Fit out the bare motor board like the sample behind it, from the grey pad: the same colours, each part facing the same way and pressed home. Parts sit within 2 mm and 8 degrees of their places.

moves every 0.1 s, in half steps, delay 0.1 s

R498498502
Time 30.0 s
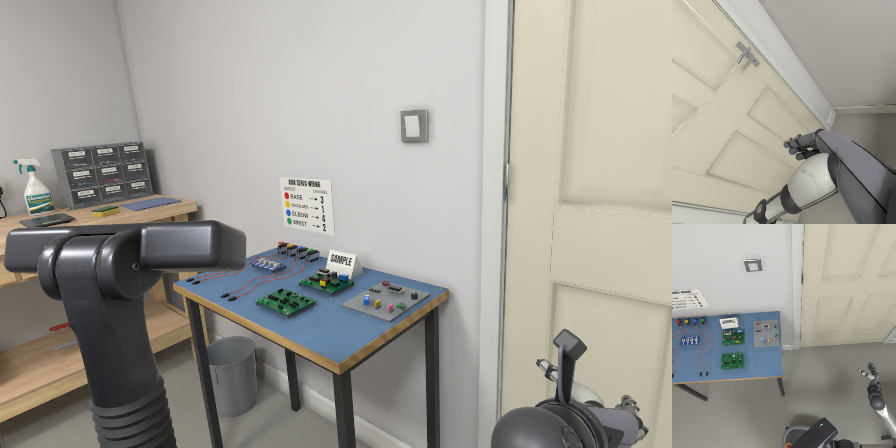C514 R572585360522512597587543475081t513490603i518589604m503590605r489590602e524610262

hold
R498492500e500494500
R500484500e500486500
R500474500e500476500
R498466502e500468500
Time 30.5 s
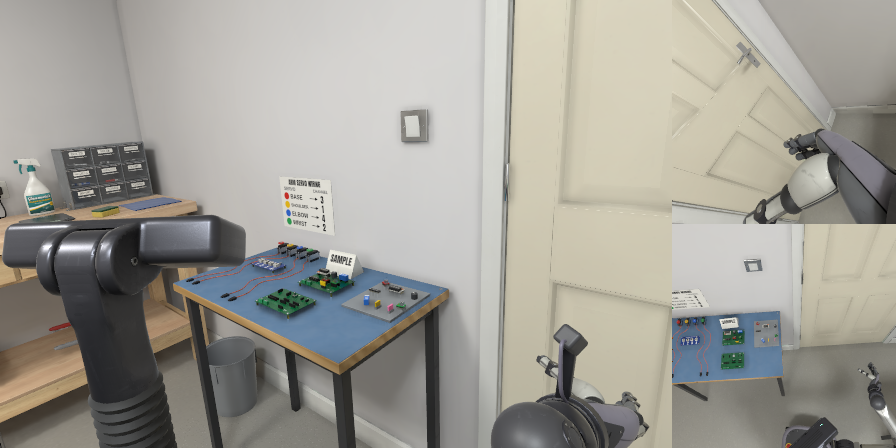C514 R572584360522512597587543475081t513490603i518589604m503590605r489590602e524608262

R498458502e500460500
R498450502e500452500
R500444502e500446500
R498436500e500442502
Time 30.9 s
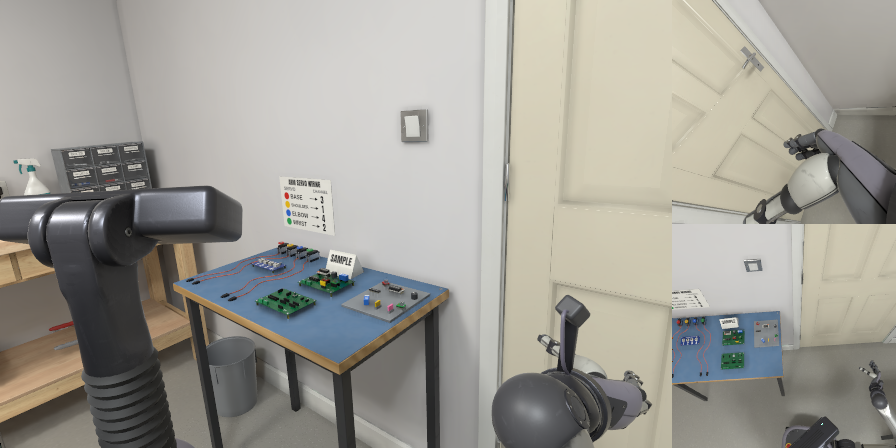C514 R572576360522512597587543475081t513490603i518589604m503590605r489590602e524601262

R498438500e500444502
R498444500e500448500
R500448502e500448500
R498448502e500448500
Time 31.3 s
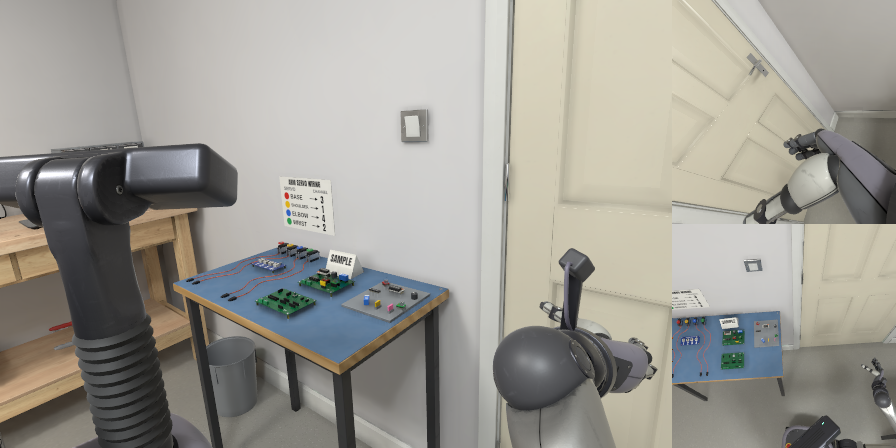C514 R572565360522512597587543475081t513490603i518589604m503590605r489590602e524591263

R498448502e500448500
R498444502e500446500
R500442502e500446500
R498446502e500448500
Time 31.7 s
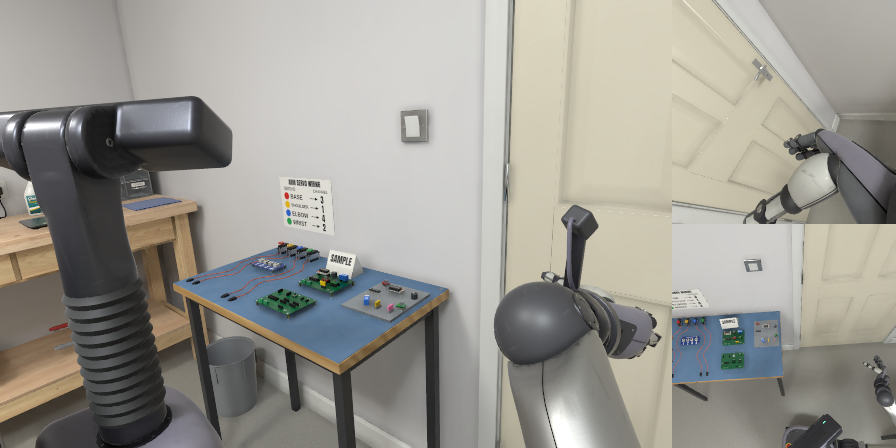C514 R572555360522512597587543475081t513490603i518589604m503590605r489590602e524582263

R498450502e500452498
R498450502e500450498
R498446500e500448500
R498444500e500446500
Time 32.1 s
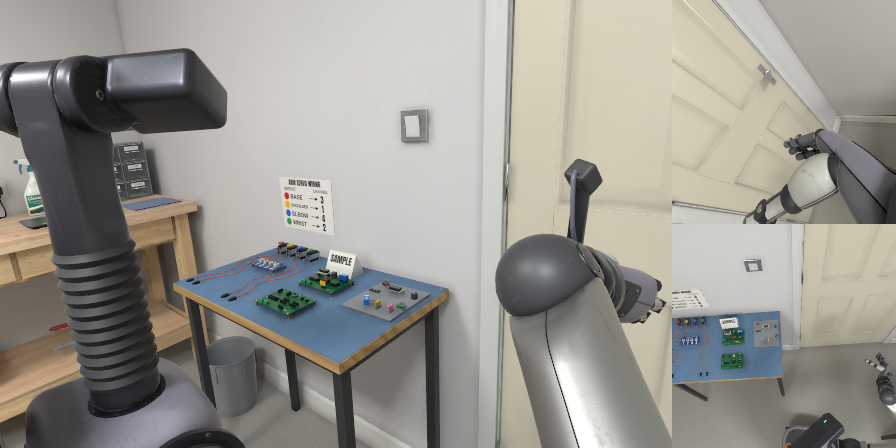C514 R572546360522512597587543475081t513490603i518589604m503590605r489590602e524572263

R498442502e500446500
R500446502e500448500
R500450502e500450500
R498450502e500450498
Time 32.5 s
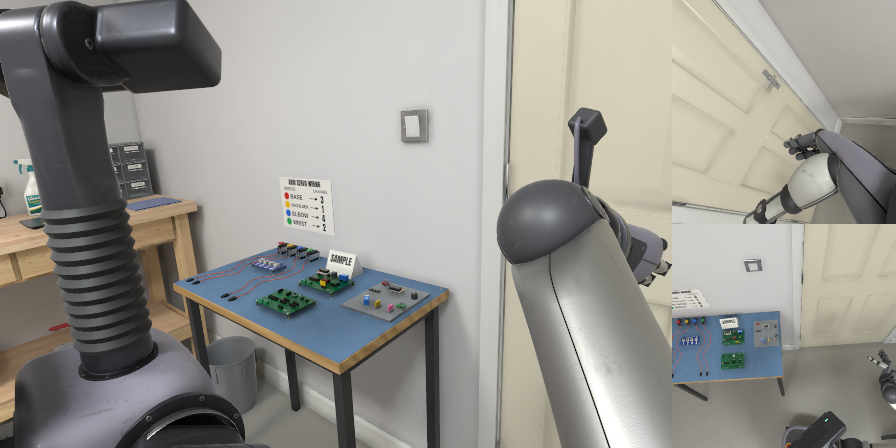C514 R572536360522512597587543475081t513490603i518589604m503590605r489590602e524562263

R498446502e500448498
R498444502e500446498
R498442502e500444500
R498444500e500446500
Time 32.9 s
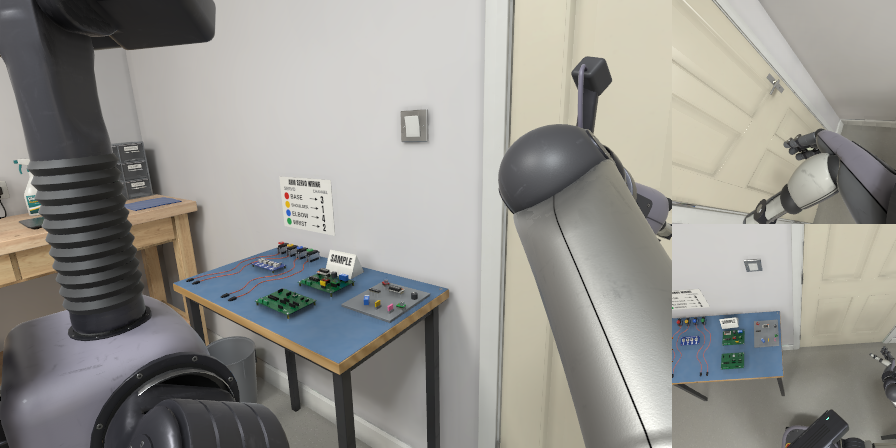C514 R572527360522512597587543475081t513490603i518589604m503590605r489590602e524553263

R498444500e500446500
R498446502e500446500
R498446502e500446500
R498444502e500446500
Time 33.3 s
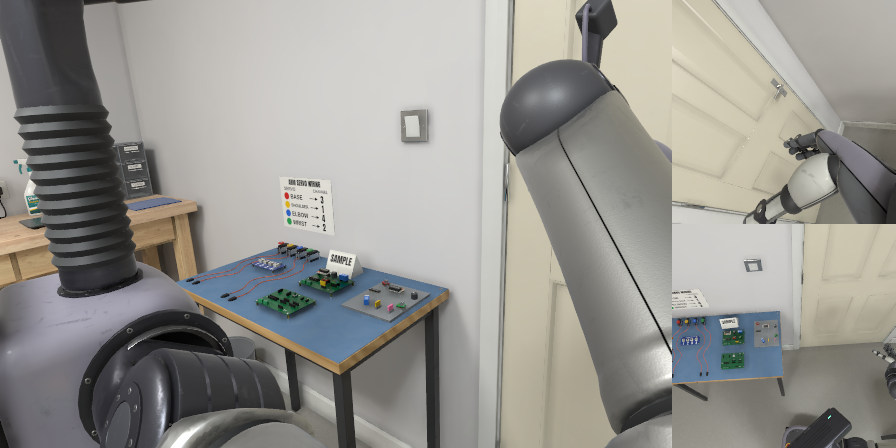C514 R572517360522512597587543475081t513490603i518589604m503590605r489590602e524543263

R498442502e500446500
R498446502e500448500
R498448502e500448500
R498450502e498450498
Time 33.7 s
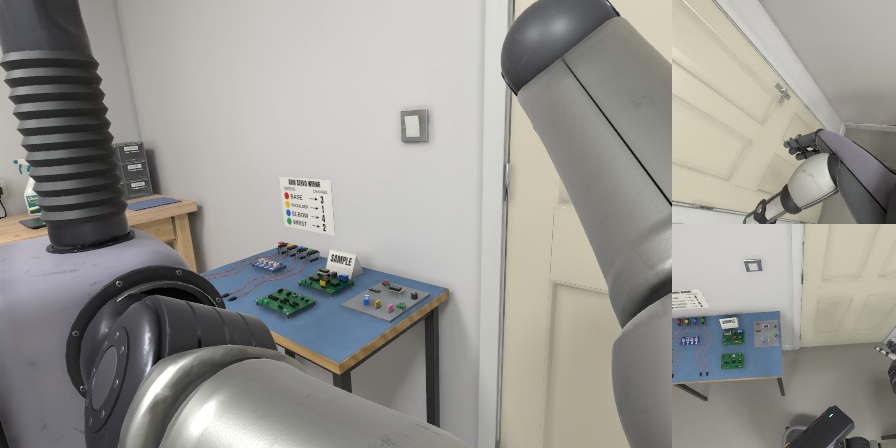C514 R572507360522512597587543475081t513490603i518589604m503590605r489590602e524533263

R500456500e498456498
R498462500e498462498
R498472502e500470498
R498480502e500480498
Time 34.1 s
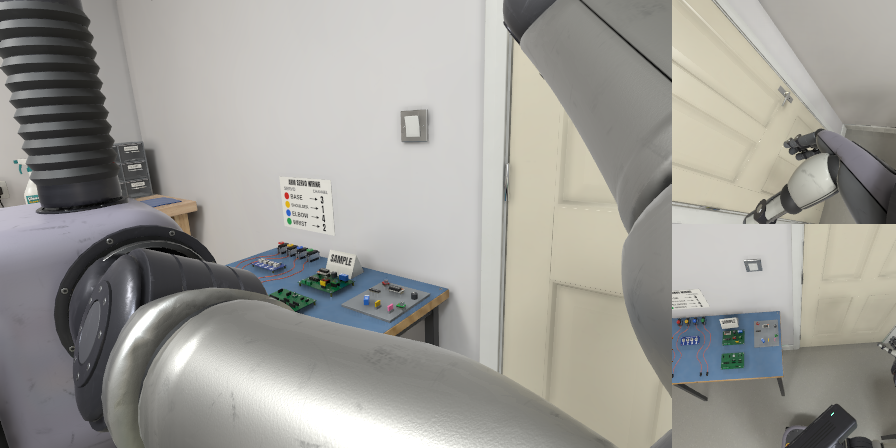C514 R572499360522512597587543475081t513490603i518589604m503590605r489590602e524525262

hold
hold
hold
hold
B503504506
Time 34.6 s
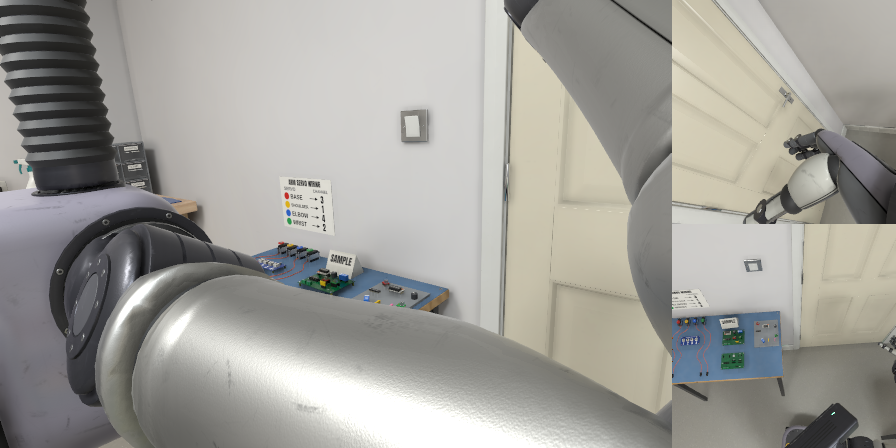C514 R572498360522512597587543475081t513490603i518589604m503590605r489590602e524522262

B509512516
B517521526
B523529536
B528536546
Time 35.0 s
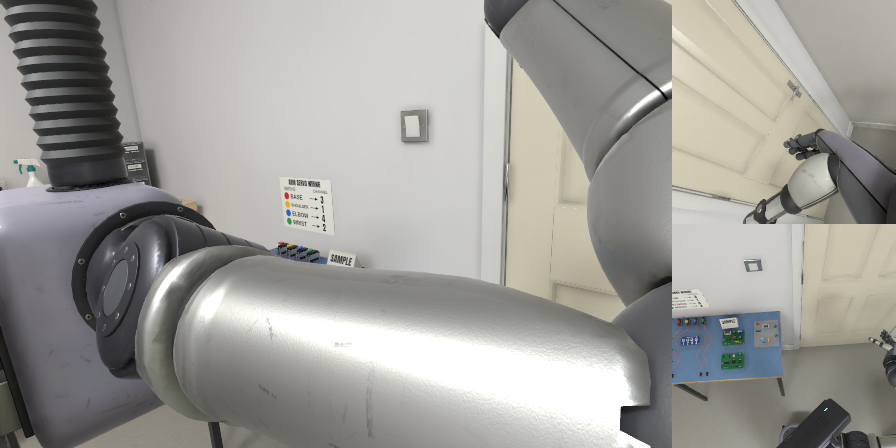C514 R570497374516511598588543480081t513490603i518589604m503590605r489590602e527522272

B531543555
B535548561
B537552565
B539554568
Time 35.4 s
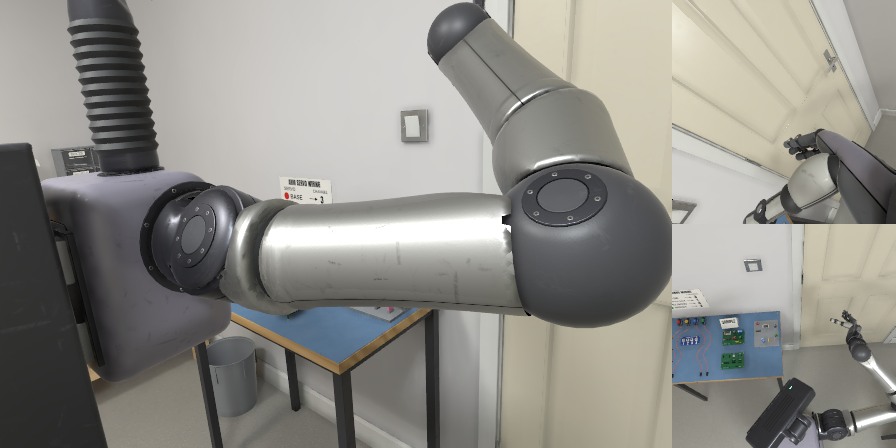C514 R560498420500512599590543495081t513490603i518589604m503590605r489590602e535522309

B539555569
B539554568
B537551565
B535547561
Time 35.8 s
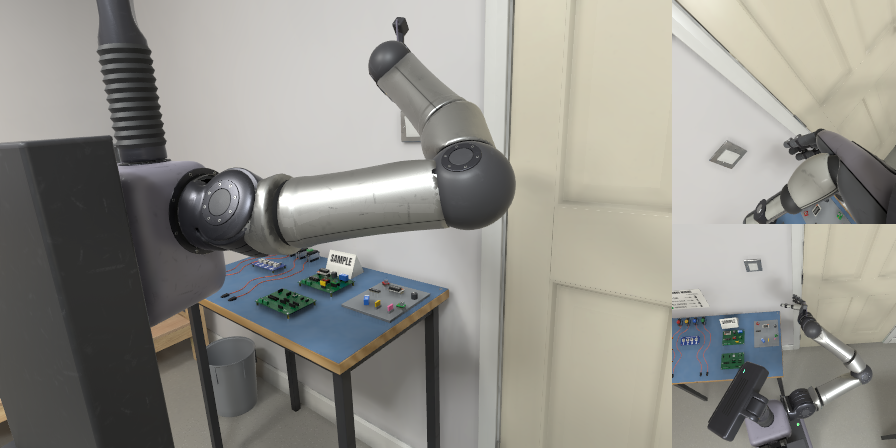C514 R537498473479512597589543514081t513490603i518589604m503590605r489590602e535522358

B531543555
B527537547
B522529537
B516520527
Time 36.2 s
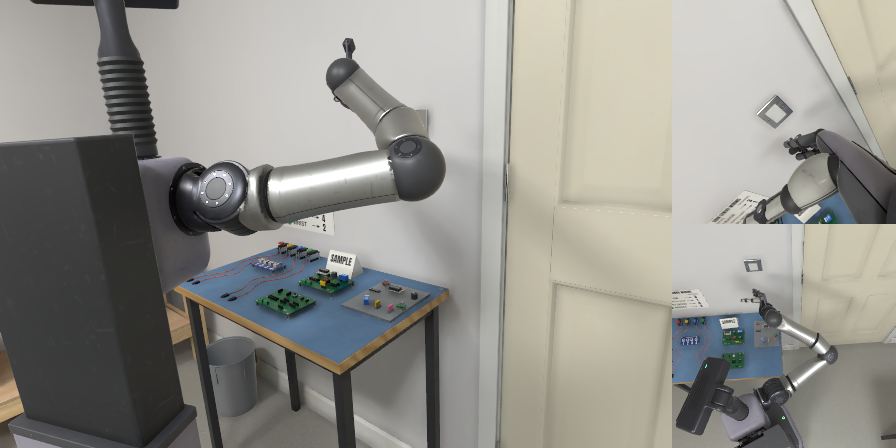C514 R512498509464512593586543527081t513490603i518589604m503590605r489590602e528522398

B510512516
hold
hold
hold
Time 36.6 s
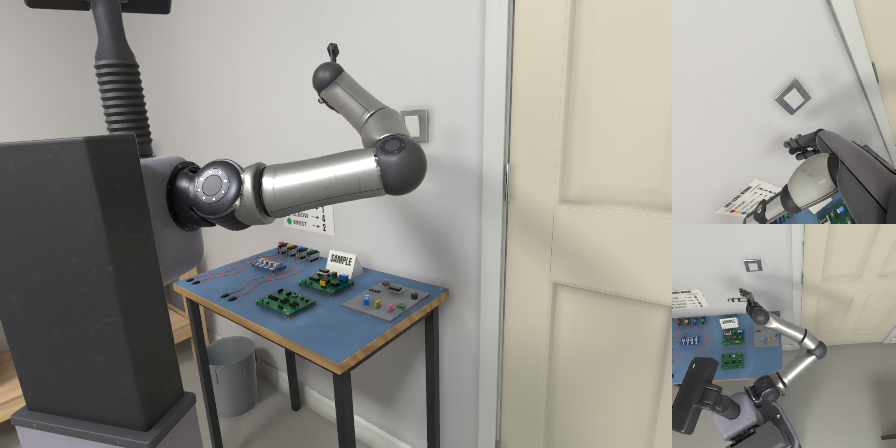C514 R505498518461512591585543531081t513490603i518589604m503590605r489590602e525522410

hold
hold
hold
hold
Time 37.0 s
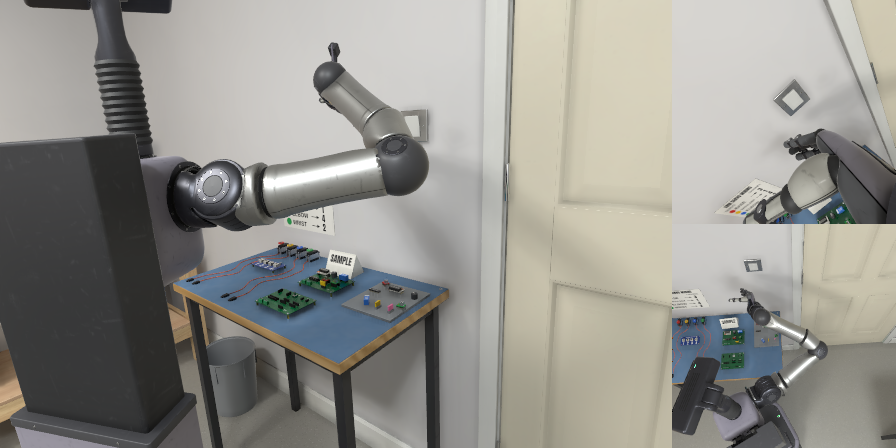C514 R506498517461512591585543531081t513490603i518589604m503590605r489590602e525522410

hold
E497502
E481509
E453521
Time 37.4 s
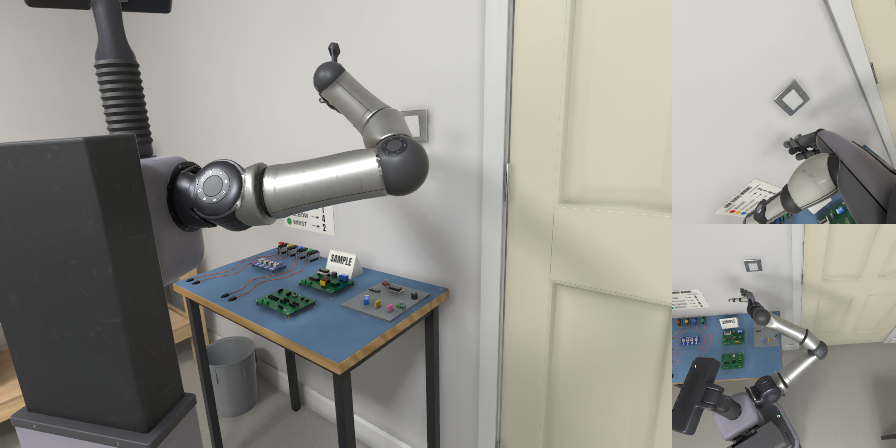C514 R506498517461512591585543531081t513490603i518589604m503590605r489590602e525522410

E420536
E390550
E367561
E353568
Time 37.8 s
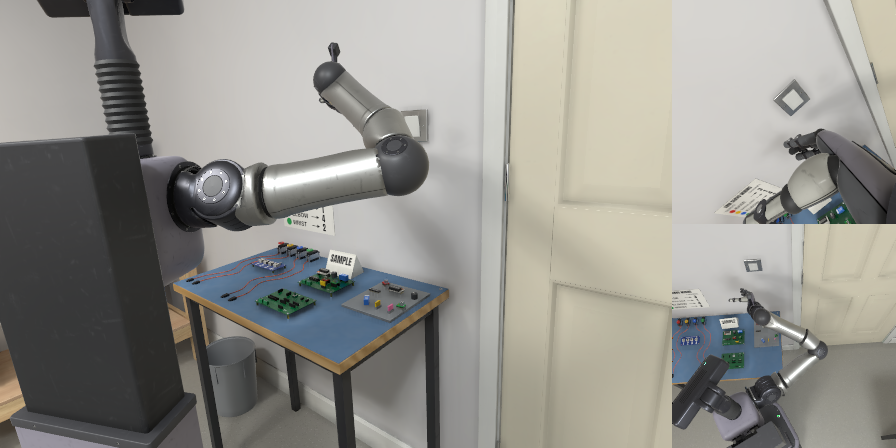C514 R506498517461512591585543531081t513490603i518589604m503590605r489590602e525522410

E349569
E357565
E376557
E404544
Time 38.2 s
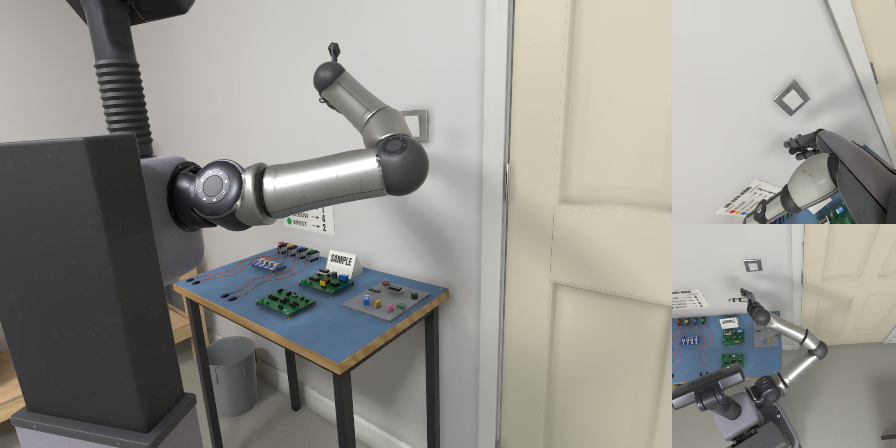C514 R506498517461512591585543531081t513490603i518589604m503590605r489590602e525522410

E439528
hold
hold
hold
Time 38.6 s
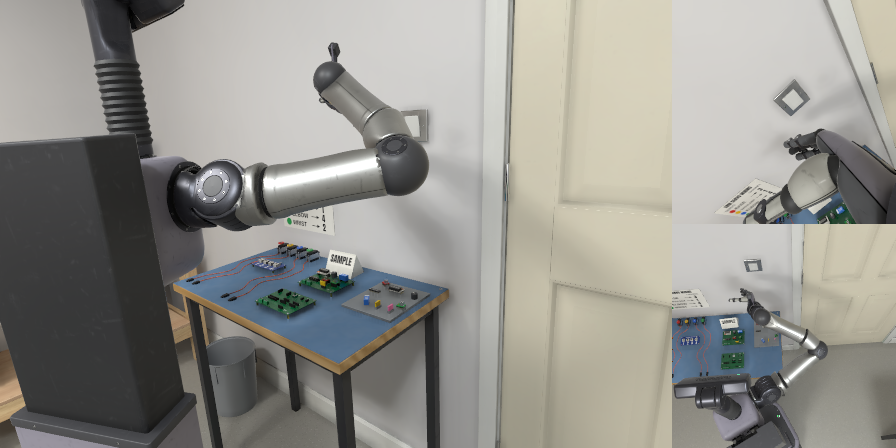C514 R506498517461512591585543531081t513490603i518589604m503590605r489590602e525522410

hold
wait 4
Ri501500500r500489501
Rm501500500r500467495
Ri502500500m502500500r501449473
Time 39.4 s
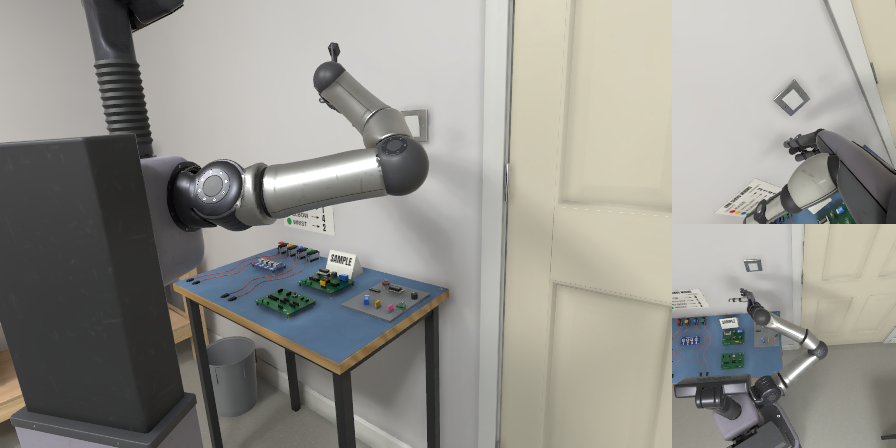C514 R506498517461512591585543531081t513490603i518589604m503590605r489583603e525522410

Rr502457459
Rr502478460
hold
hold
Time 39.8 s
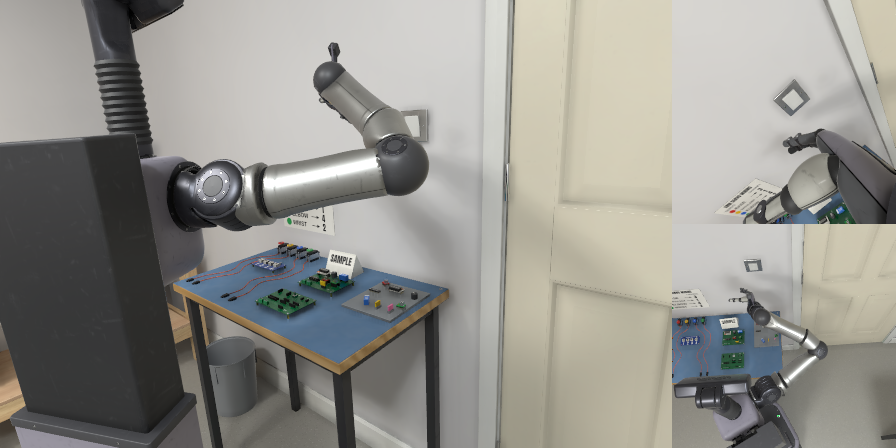C514 R506498517461512591585543531081t513490603i520589604m505590605r491534561e525522410

R501508499497498497500t500501501i500497501m500498500
R507522496492494494500t500510501i500487501m500490500
R520546492483490488500t500512501i500486501m500488500
R532568487476484484500t500512501i500489500m500488500
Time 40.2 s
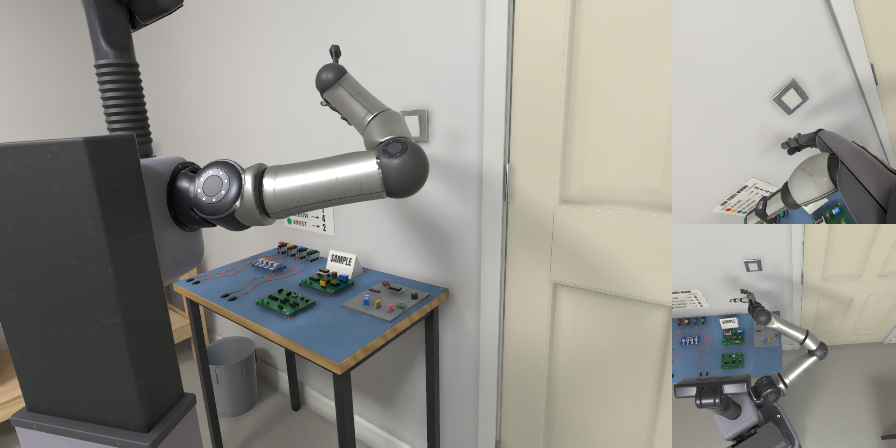C514 R507500516459515590585542531076t513493604i520580606m505584605r492533556e525523410

R542588483471480478500i500490500m500488500
R546602479467476473500t500504499i500489500m500488500
R549610479464474471500t500503498i500489500m500488500
R550612478466474469500t500507499i500490500m500488500
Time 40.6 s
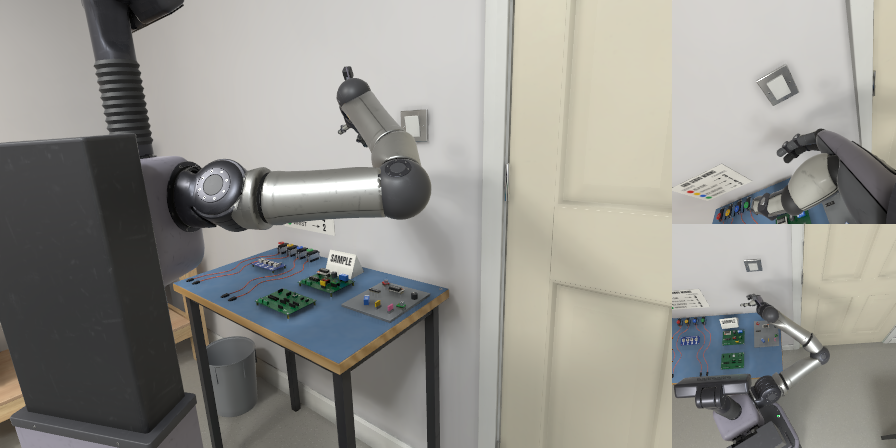C514 R514517513452537580586536535051t513504605i520567606m505569605r492533556e525530406

R550612478466474469500t500510500i500494500m500495500
R549612479466474466500t500512500m500496500
R547612480466474466500t500501500i500498500
R549614479467474465500t500504499i500496499m500495499r500501498
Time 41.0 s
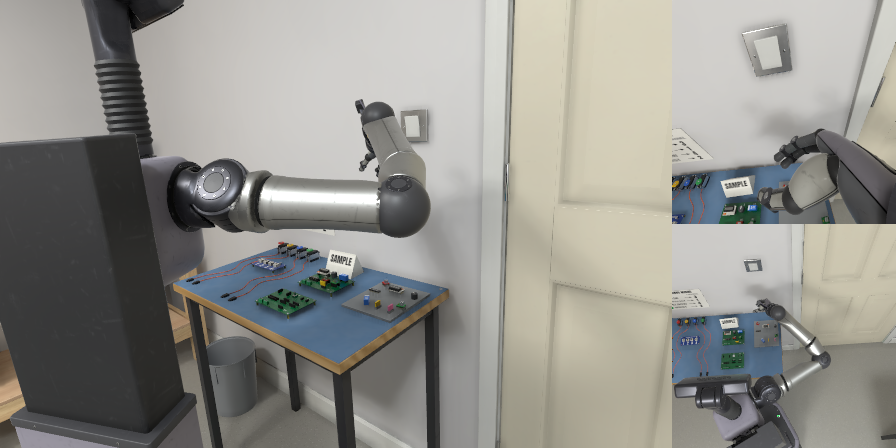C514 R524539508450562561586528542032t513515605i520559606m505560605r492533556e523536402

R549612479469474464500t500504500i500500499m500499500r500501500
R547612480469474464500i500501500
R543614482470476462500t500501500i500501500m500501500
R534612484471476464500t500504499i500498500m500498499r500500499
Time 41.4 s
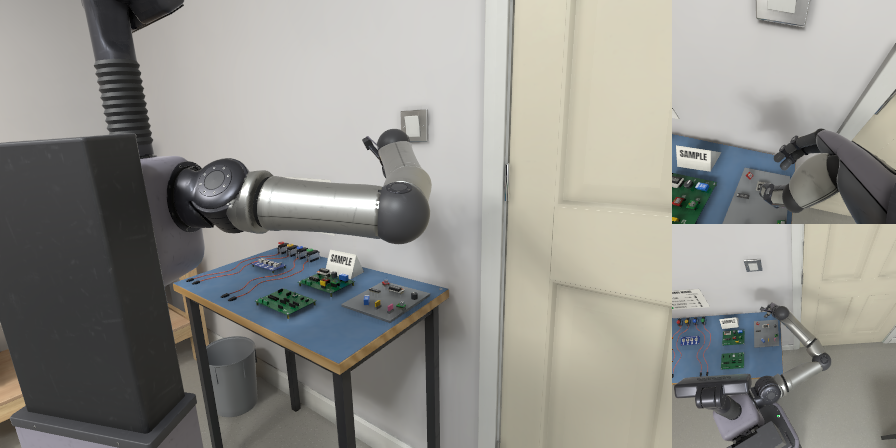C514 R533560504458582539584518552027t513518605i520558605m505558605r492534556e523538401

R524604488476478465500t500501500i500501500m500501500r500499500
R514590495478480468500t500501500i500501500m500501500
R506568497484484477500
R500544500489490485500
